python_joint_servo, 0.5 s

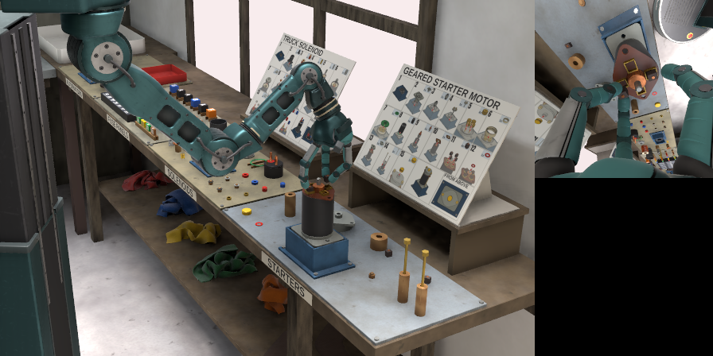R joints -30 37 92 -25 -102 -139, 531 223 216, -5 8 -100, -93 35 8, 44, tips 0 -12 152, 55 32 152, -13 8 154. Torso joints 788. Base. Camera 493 -1474 951, -5 91 -40, 100 6 0
arm.servo_j([-0.525, 0.645, 1.611, -0.444, -1.775, -2.431])
arm.gripper.move(0.044)
arm.move_thumb(0.000, -0.012, 0.152)
arm.move_index(0.055, 0.032, 0.152)
arm.move_middle(-0.013, 0.008, 0.154)
torso.move(0.788)
base.move(0.000, 0.000, 0.000)

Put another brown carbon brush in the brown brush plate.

arm.servo_j([-0.529, 0.637, 1.605, -0.465, -1.764, -2.408])
arm.gripper.move(0.029)
arm.move_thumb(0.000, -0.004, 0.149)
arm.move_middle(-0.004, 0.002, 0.149)
